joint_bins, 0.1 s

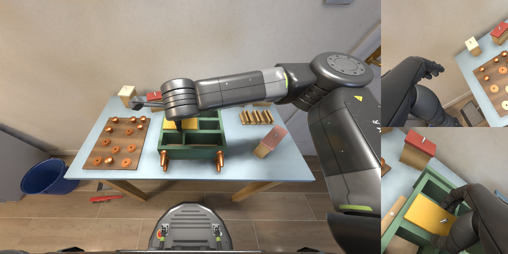R joints 105 13 -91 115 61 -94 102, 430 40 106, 0 2 -100, 100 -1 0, 47, tips 16 16 124, 24 77 126, 6 77 125, -10 43 56, -22 42 51. L joints 37 110 16 108 112 -91 22, 329 419 367, 0 0 -100, -100 0 0, 96, tips 15 12 123, 21 -106 124, 4 -106 125, -13 -107 122, -28 -104 102. Torso joints 213. Base. Head 0 46. Camera 132 3 470, 60 0 -80, 0 -100 0

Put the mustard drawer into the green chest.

128 128 128 128 128 128 128 90 127 122 128 128 131 128 128 131 128 128 128 128 128 128 128 128 128 128 128 128 128 128 255 128 128 128 128 128 128 128 128 128 128 128 128 128 128 128 128 128 128 128 128 128
